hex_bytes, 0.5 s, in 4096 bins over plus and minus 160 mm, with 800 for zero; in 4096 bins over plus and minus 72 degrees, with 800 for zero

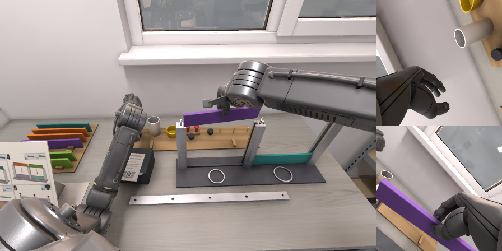R 102 323 428, 4 98 19, -8 -19 98, 4, tips 12 29 104, 20 45 105, 8 45 105, -8 36 47, -18 35 43. L -246 413 570, -79 38 48, -52 1 -86, 18, tips 12 -24 104, 20 -54 106, 5 -55 105, -8 -34 55, -18 -33 50. Base. Head 32 41. Camera 604, 0 66 75, 100 0 0

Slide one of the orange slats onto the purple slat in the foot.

800800800800800800FFF80E8047F37F98108018008008008008008008008008008C49A6E015E39366D0C79800800800800800800800800800800800800800800800800800800800800
